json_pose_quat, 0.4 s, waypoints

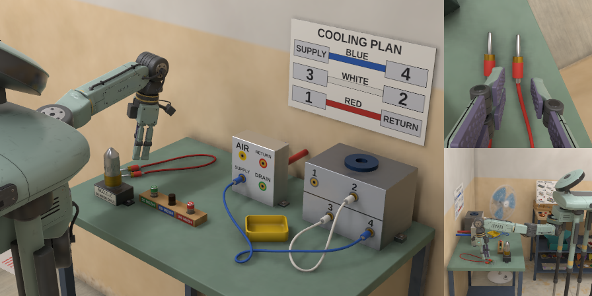R 800 266 59, -16 11 -98, 54 84 0, 30. Base. Camera -546 -1005 917, 73 54 -42, 59 -81 0
{"arm": {"position": [0.800, 0.266, 0.059], "rotation": [0.094, -0.279, -0.955, -0.028], "gripper": 0.030}, "base": [0.000, 0.000, 0.000]}

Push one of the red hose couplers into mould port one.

{"arm": {"position": [0.797, 0.268, 0.021], "rotation": [0.093, -0.279, -0.955, -0.027]}}
